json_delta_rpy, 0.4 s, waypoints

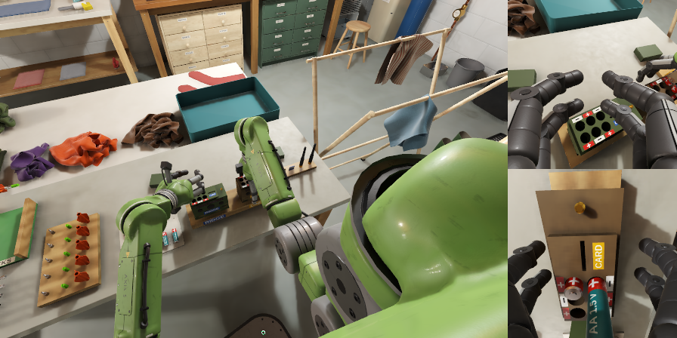R 492 -290 935, 0 0 -100, -98 18 0, 100, tips 18 -58 147, 18 58 147, -18 58 146, -18 -58 146. L 554 -110 1039, 61 -58 -55, -61 -78 14, 19, tips 18 17 147, 18 -18 146, -18 -18 147, -18 18 147. Base. Camera 96 -39 1621, 52 -34 -78, -54 -84 0

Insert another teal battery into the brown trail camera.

{"right": {"position": {"x": -0.1, "y": -1.8, "z": -0.8}, "rotation": {"roll": 0.3, "pitch": -0.2, "yaw": 0.0}, "thumb": {"thumb_x": 0.0, "thumb_y": -0.1, "thumb_z": 0.0}, "index": {"index_x": 0.0, "index_y": -0.6, "index_z": 0.5}, "middle": {"middle_x": 0.0, "middle_y": 0.6, "middle_z": 0.4}, "ring": {"ring_x": 0.0, "ring_y": -0.3, "ring_z": 0.0}}, "left": {"position": {"x": 38.3, "y": 93.3, "z": -15.3}, "rotation": {"roll": 14.9, "pitch": 18.3, "yaw": 13.1}, "thumb": {"thumb_x": 0.0, "thumb_y": 0.1, "thumb_z": 0.0}, "index": {"index_x": 0.0, "index_y": -0.1, "index_z": 0.0}, "middle": {"middle_x": 0.0, "middle_y": -0.8, "middle_z": 0.3}, "ring": {"ring_x": 0.0, "ring_y": 0.5, "ring_z": -0.1}}}
